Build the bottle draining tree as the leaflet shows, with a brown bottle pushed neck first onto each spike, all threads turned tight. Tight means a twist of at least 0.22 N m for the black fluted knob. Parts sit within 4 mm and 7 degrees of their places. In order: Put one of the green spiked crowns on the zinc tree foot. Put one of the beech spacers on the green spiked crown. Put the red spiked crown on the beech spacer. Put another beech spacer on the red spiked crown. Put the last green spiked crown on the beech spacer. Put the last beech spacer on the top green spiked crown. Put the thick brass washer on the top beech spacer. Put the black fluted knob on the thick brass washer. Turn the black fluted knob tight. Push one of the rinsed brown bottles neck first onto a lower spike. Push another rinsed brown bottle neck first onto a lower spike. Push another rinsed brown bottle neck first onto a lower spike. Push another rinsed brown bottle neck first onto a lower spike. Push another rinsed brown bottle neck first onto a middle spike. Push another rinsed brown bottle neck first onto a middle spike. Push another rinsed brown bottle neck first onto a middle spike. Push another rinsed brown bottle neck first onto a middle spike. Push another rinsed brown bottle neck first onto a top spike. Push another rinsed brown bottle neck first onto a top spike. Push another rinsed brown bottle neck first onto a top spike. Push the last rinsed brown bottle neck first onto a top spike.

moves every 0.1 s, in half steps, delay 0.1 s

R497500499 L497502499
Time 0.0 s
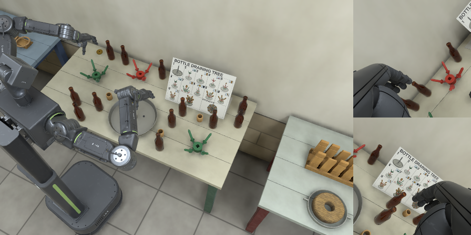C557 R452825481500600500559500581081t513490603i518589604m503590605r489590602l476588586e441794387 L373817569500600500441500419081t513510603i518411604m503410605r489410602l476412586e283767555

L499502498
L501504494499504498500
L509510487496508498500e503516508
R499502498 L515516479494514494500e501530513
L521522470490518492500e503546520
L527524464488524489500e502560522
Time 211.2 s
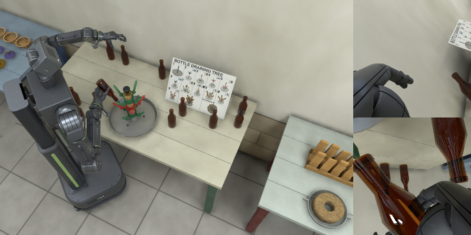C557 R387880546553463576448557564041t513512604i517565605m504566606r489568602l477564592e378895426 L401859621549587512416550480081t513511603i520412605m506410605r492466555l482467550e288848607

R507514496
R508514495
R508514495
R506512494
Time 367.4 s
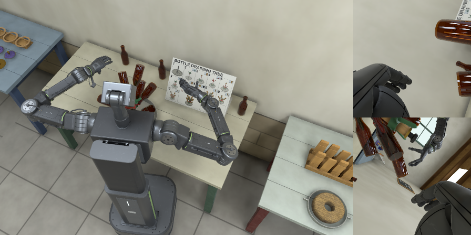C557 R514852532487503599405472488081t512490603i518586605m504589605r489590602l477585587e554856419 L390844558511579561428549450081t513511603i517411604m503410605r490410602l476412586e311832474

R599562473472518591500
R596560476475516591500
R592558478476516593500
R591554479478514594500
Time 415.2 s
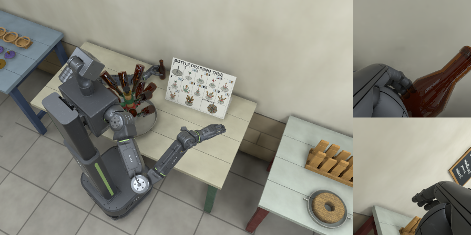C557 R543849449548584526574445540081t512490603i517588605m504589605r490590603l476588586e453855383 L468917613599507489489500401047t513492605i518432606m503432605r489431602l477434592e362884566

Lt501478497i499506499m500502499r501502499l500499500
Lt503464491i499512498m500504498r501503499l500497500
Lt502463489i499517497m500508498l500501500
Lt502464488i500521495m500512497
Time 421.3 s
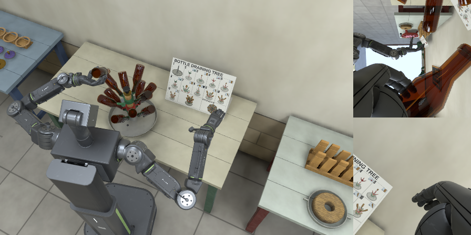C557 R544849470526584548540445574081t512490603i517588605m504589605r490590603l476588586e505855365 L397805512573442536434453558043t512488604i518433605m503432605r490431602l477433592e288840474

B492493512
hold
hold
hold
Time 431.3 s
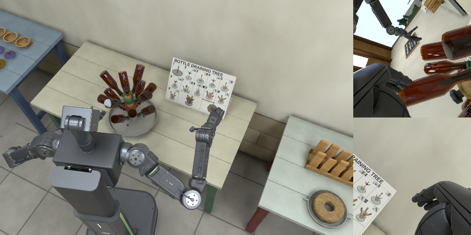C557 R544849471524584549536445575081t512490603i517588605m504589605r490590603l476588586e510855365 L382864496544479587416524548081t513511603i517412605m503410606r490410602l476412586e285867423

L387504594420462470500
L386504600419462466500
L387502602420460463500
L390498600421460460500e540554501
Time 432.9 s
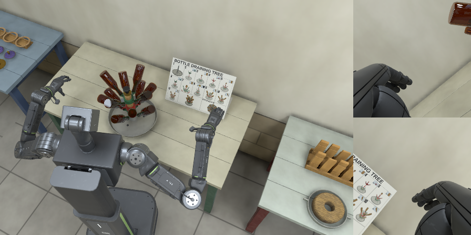C557 R544849471524584549536445575081t512490603i517588605m504589605r490590603l476588586e510855365 L333859533519587546466550420081t513511603i517412605m503410606r490410602l476412586e293874437

hold
hold
hold
hold
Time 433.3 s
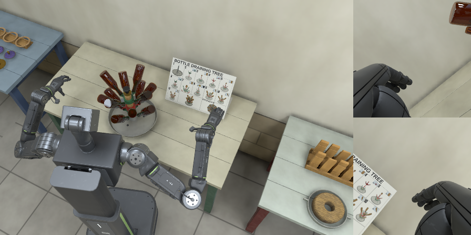C557 R544849471524584549536445575081t512490603i517588605m504589605r490590603l476588586e510855365 L333859534519587546466550420081t513511603i517412605m503410606r490410602l476412586e293873438

hold
hold
hold
hold
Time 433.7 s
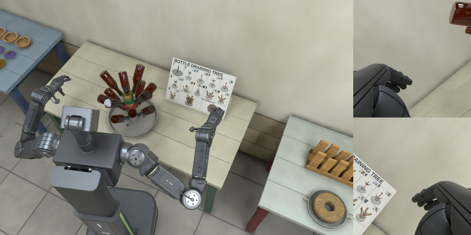C557 R544849471524584549536445575081t512490603i517588605m504589605r490590603l476588586e510855365 L333859534519587546466550420081t513511603i517412605m503410606r490410602l476412586e293873438

done
